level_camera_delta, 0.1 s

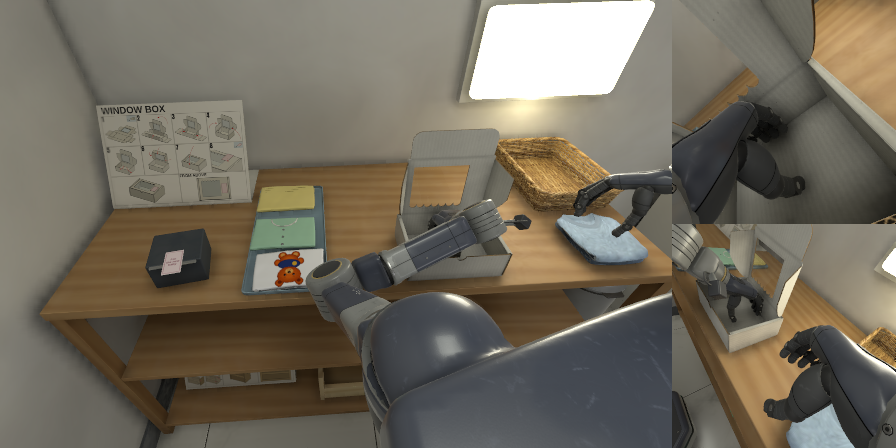R 543 459 536, -31 94 -15, -62 -8 78, 60, tips 15 9 125, 21 84 125, 5 84 126, -13 85 122, -28 87 109. L 280 597 615, 1 99 13, 3 13 -99, 64, tips 15 -7 124, 21 -86 125, 4 -86 125, -13 -87 122, -28 -89 109. Base. Camera 1400, -1 65 76, 100 2 0

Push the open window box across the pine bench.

R500500501500500500501t500500500i500500500r500500500 L499504502501500500499t500498500i500500500m501498500r500500500l500500500 B509500500
